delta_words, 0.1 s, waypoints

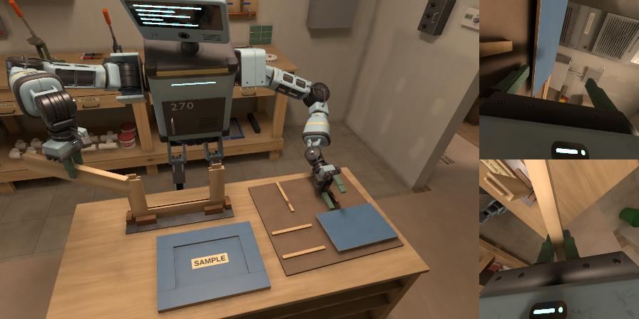R -461 565 637, -5 100 -5, -26 -6 -96, 19. L 398 786 769, 27 24 -93, 7 -97 -22, 110. Base. Camera 869, 2 62 78, 100 -3 0

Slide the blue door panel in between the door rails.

R up 1 tipaway 0 close 18 L right 5 down 5 near 12 tipaway 0 B500500500
